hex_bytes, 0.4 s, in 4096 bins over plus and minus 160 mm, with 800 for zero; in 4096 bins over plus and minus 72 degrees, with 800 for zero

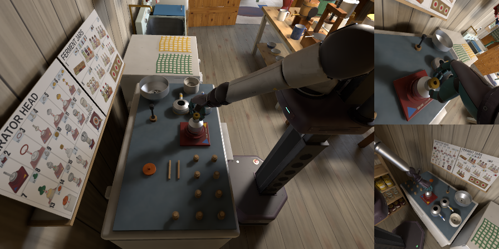R 71 642 596, -1 100 1, -60 -2 80, 37, tips 15 21 124, 24 73 125, 6 72 125, -10 40 66, -21 40 59. Base. Camera 801, 3 77 64, 100 -4 0

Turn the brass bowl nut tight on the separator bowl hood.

8167F67EF7FE7FB7C79E7800800800800800800800800800800800800800800800800800800
